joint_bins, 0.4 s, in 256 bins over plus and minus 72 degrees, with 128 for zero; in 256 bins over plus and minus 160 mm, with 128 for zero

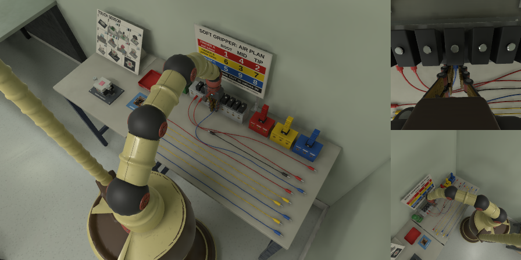R joints -31 56 23 63 0 38 13, 629 366 900, -1 -1 -100, 32 -95 1, 12. Torso joints 427. Base. Camera 109 -364 2135, 24 47 -85, 81 -58 -9

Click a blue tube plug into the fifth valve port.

128 127 129 130 128 126 128 0 128 128 128 128
